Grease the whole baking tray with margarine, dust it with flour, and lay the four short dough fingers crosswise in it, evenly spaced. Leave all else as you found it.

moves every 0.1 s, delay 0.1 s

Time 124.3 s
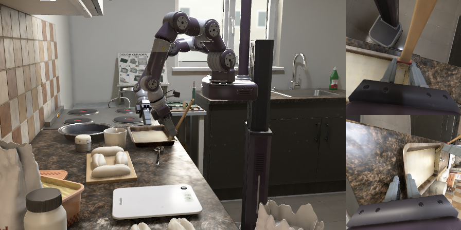C512 R469602654521571433520430432021e496505707 L501595594540591511526500403035e503479605

L496498492
L499499498
L506500509
L503500504
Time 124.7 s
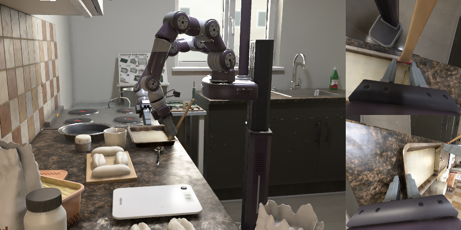C512 R469602654521571433520429432021e496505707 L501594594540591511526500403035e503479605

R502505501 L495499492
L498499496
L506499508
L508499510
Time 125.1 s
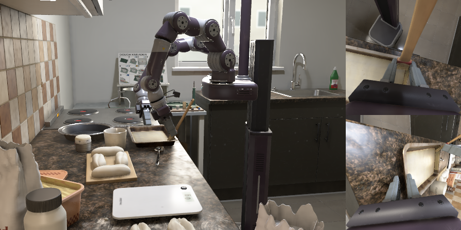C512 R469602654521571433520430432021e496505707 L501594594540591510526500403035e503479605

L504499505
hold
R502506501
L500500504
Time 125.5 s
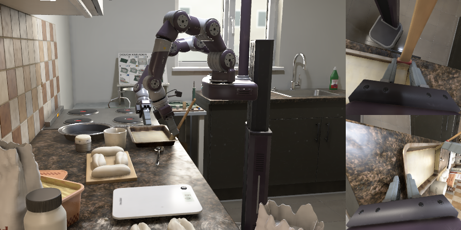C512 R469602654520571433521430432021e496505707 L502594595541591511526500403035e503479605

L497500522
L493500542
L491499552501501500500
L492499547
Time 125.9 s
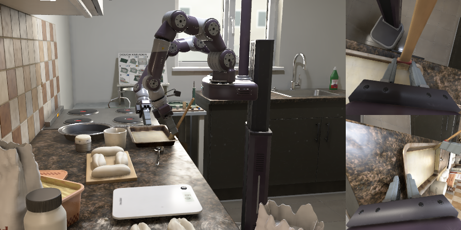C512 R469602654521571433521429432021e496505707 L500595606541591509525499403035e500478614

L500499510
L508500471
L513500449
L512500452499500499500
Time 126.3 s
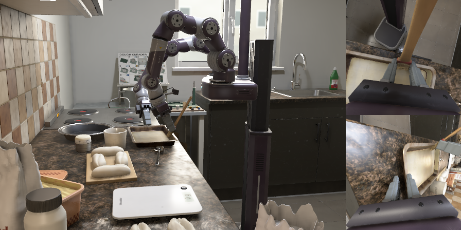C512 R469602654521571432520429432021e496505707 L500594606540591512525501403035e502478609

L504499490
L494499532
R502505502 L490499553
L491499548
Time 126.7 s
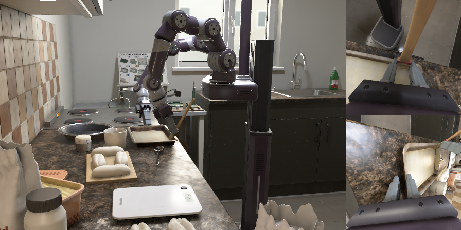C512 R469602654520571433521429432021e496505707 L500594606541591509524499403035e500478614

R502506502 L499499510
L508500470
R503506501 L513500449
L512500453
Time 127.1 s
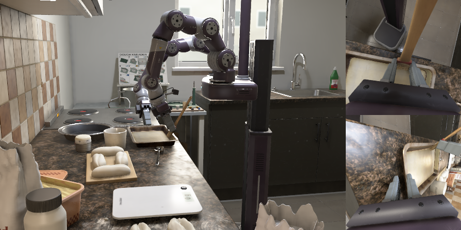C512 R469602654520571432520429432021e496505707 L500594605540591511525501403035e502478609

L504499489
R502505502 L495499527
R502505502 L491499547
L491499547
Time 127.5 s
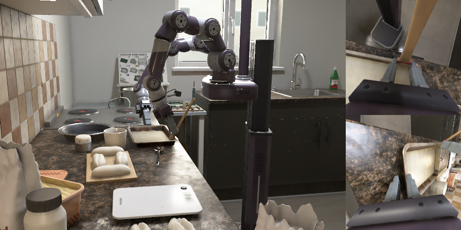C512 R469602654520571433520430432021e496505707 L501594605541591509525499403035e500478613

L495499530
R503506501
L501500502
hold
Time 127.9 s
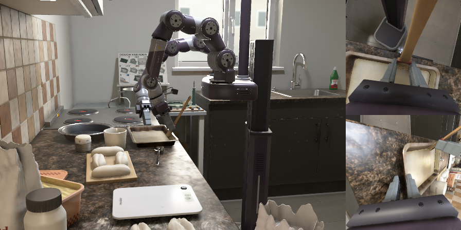C512 R469602654520571432521429432021e496505707 L499594615541591510525500403035e499477618

L501500505
L496500523501499500500
L491500543
L489500552501499499500
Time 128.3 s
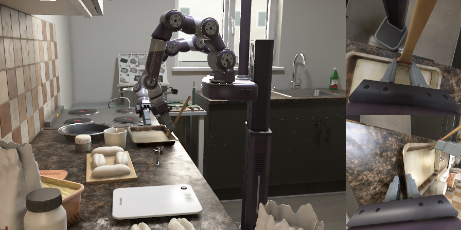C512 R469602654520571433521430432021e496505707 L497594623541591510525500403035e497477624

L491499545
L499499509
L508500470
L514500449
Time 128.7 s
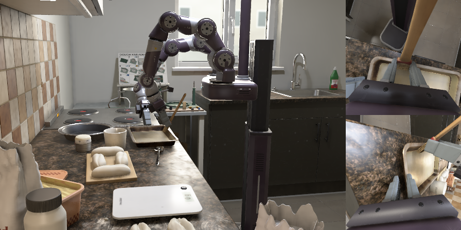C512 R469602654520571432520429432022e496505707 L495594631541590512526500403035e497478626

L514500452
L505500491
L495500531
R502506502 L489499553
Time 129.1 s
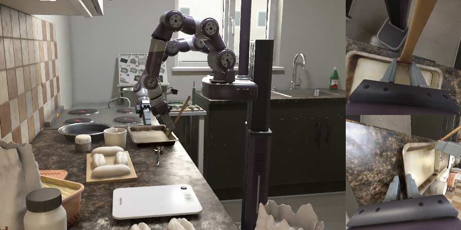C512 R469602654520571433521430432021e496505707 L498595620541590512526501404035e497478623

L489499550
L498499512
L508500471
L514500449
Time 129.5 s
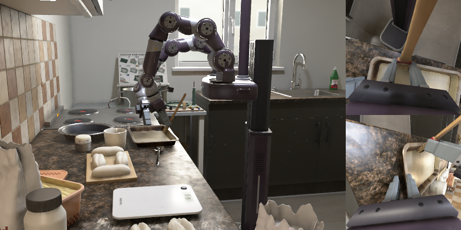C512 R469602654520571432520429432022e496505707 L495594631541590512526500403035e497477626

L514500452
L505499488
L495499526
R502505502 L490500547
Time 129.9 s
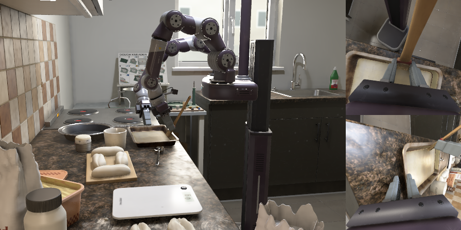C512 R469602654520571433521430432021e496505707 L497594621541590511526500403035e498477622

L490500547
L494499529
R502506502 L499499511
hold
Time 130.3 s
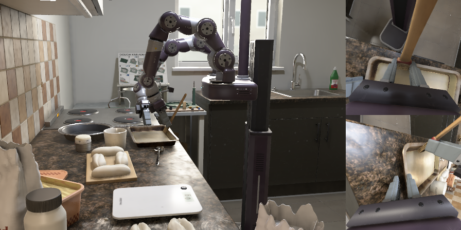C512 R469602654520571432520429432021e496505707 L494594634541590511526500403035e496477630

hold
L500500505501502500500
L500499511504505501500
L499499516507508502500
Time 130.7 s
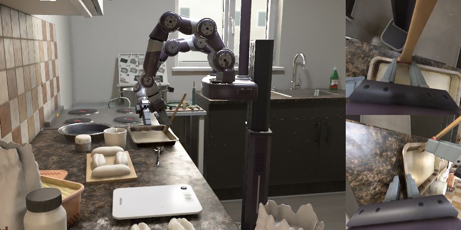C512 R469602654520571432520429432021e496505707 L494594635541590512524502403035e496477631

L498499519508509502500
L498499519509509501500
L499499518509509500500
L503499502506507500500
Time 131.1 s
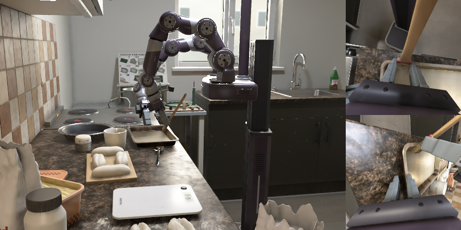C512 R469602654521571432520429432021e496505707 L493594642540590518510515402035e495478634

R502505501 L509500475
L512501453
L511501445
L503500469
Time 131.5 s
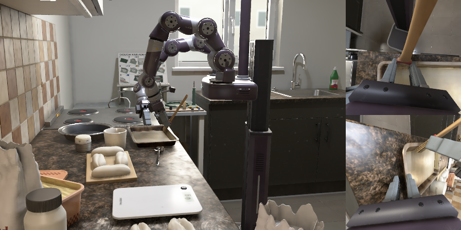C512 R469602654520571432520429432021e496505707 L495594630541589520507519402035e497478622

L494499512
L489499544499501500500
L489499555
L495499532
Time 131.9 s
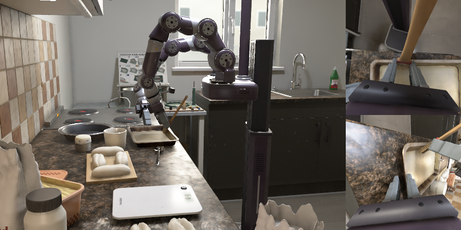C512 R469602654520571432520429432021e496505707 L493594636541589518506517402035e495478632

L504499488
L512500456
R503506500 L515500445
L510499469
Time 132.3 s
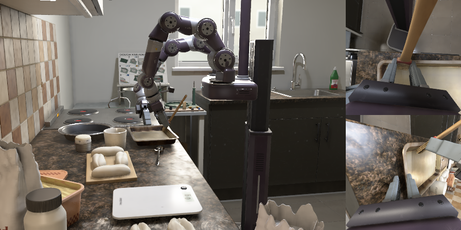C512 R469602654520571433521430432021e496505707 L495594630541589520507519402035e497478622

R502506502 L499499512
R502506502 L491499544
L489499554
L492499543
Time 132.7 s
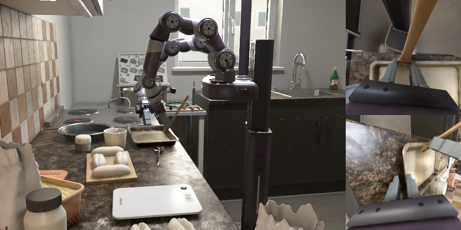C512 R469602654520571432520429432022e496505707 L494594636541589518506517402035e495478631

L497500522
L501500506
hold
hold
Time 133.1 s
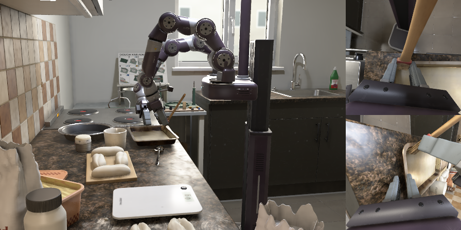C512 R469602654520571432520429432021e496505707 L492594644540590519507518402035e495478635

hold
L498499503500500499500
L491500506
L494500503500500499500
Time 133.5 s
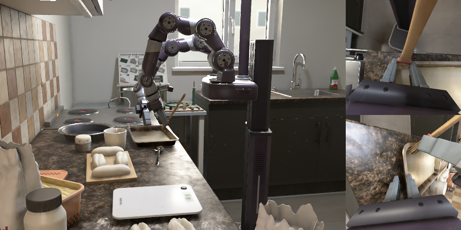C512 R469602654520571432520429432021e496505707 L491594644541589519507517402035e494479635

L508500496
L509499496
L494499505
L493499507500500499500
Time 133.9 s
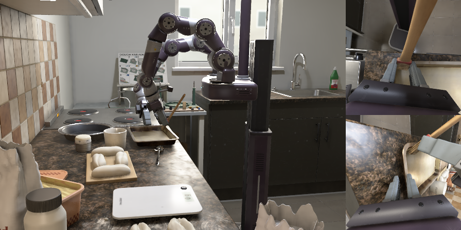C512 R469602654520571432520429432021e496505707 L492594644541589519507518402035e494479635

L507500498
L510499496
L496499504
hold
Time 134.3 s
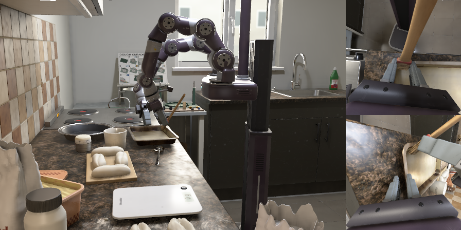C512 R469602654520571432520429432021e496505707 L492594644541589519507518402035e494479635

L506500498
L510500496
L496499505
L493499506
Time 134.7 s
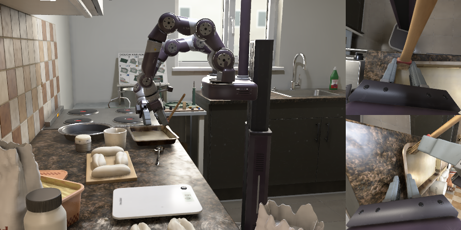C512 R469602654520571432520429432021e496505707 L492594644541589519507518402035e494479635

L506500498
hold
L498499503
L491499508
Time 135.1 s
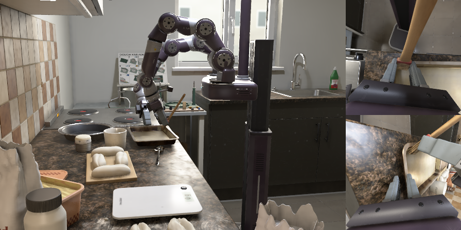C512 R469602654520571432520429432021e496505707 L492594644541589519507518402035e494479635

L493500507
hold
hold
hold
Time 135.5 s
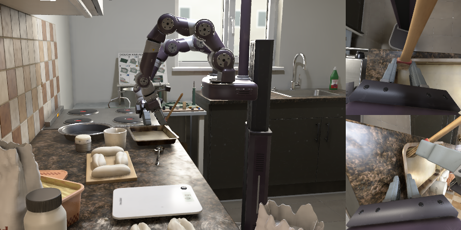C512 R469602655520571433521430432021e496505707 L490594646542589518507517402035e494479636

hold
hold
hold
L489499499504498501500
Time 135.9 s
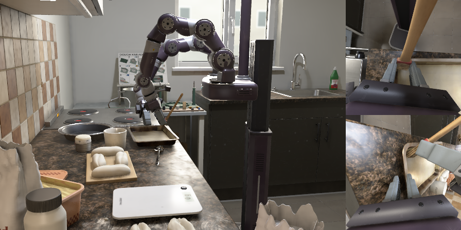C512 R469602654520571433521430432021e496505707 L490594646542589518507517402035e494479636

L470498495509495502500
L459498491511493503500
L458500489511493504500
L480501495509494503500
